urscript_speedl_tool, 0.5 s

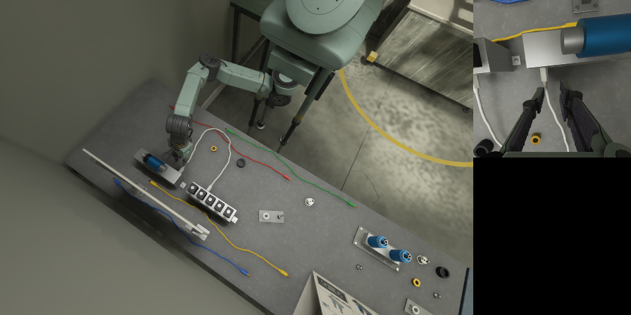R -180 877 327, -11 98 -13, -78 -1 63, 27. Base. Camera 968, 6 93 36, 100 -7 0

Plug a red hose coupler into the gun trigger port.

speedl(in_tool([-0.079, 0.111, -0.005, -0.15, 0.42, 0.57]), a=5)
rq_move(197)
set_base([0.000, 0.000, 0.000])
